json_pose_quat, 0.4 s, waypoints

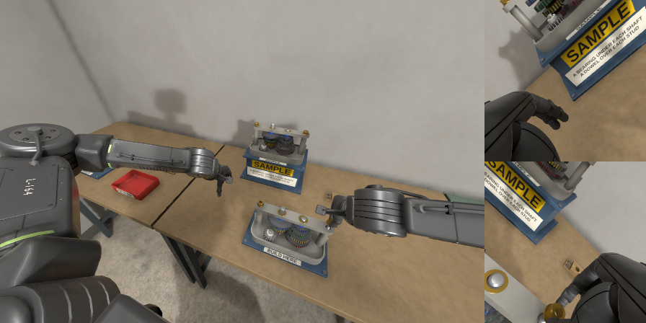R 467 -101 166, 0 -1 -100, 100 1 0, 6, tips 14 25 105, 14 49 106, 6 37 53, -9 35 47, -18 35 43. L 496 261 131, 0 0 -100, -100 -9 0, 75, tips 13 4 104, 20 -83 105, 5 -83 105, -8 -34 55, -17 -33 50. Base. Camera 133 34 577, 72 30 -62, 39 -92 0
{"right": {"position": [0.467, -0.101, 0.166], "rotation": [0.001, 0.704, 0.710, -0.003], "gripper": 0.006, "thumb": [0.014, 0.025, 0.105], "index": [0.014, 0.049, 0.106], "middle": [0.006, 0.037, 0.053], "ring": [-0.009, 0.035, 0.047], "little": [-0.018, 0.035, 0.043]}, "left": {"position": [0.496, 0.261, 0.131], "rotation": [0.001, 0.738, -0.674, 0.001], "gripper": 0.075, "thumb": [0.013, 0.004, 0.104], "index": [0.020, -0.083, 0.105], "middle": [0.005, -0.083, 0.105], "ring": [-0.008, -0.034, 0.055], "little": [-0.017, -0.033, 0.050]}, "base": [0.000, 0.000, 0.000]}

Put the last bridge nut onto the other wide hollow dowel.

{"right": {"position": [0.468, -0.101, 0.162], "gripper": 0.000, "thumb": [0.016, 0.036, 0.101], "index": [0.015, 0.038, 0.102], "ring": [-0.009, 0.036, 0.047], "little": [-0.017, 0.034, 0.044]}, "left": {"gripper": 0.074, "thumb": [0.012, 0.004, 0.105]}}
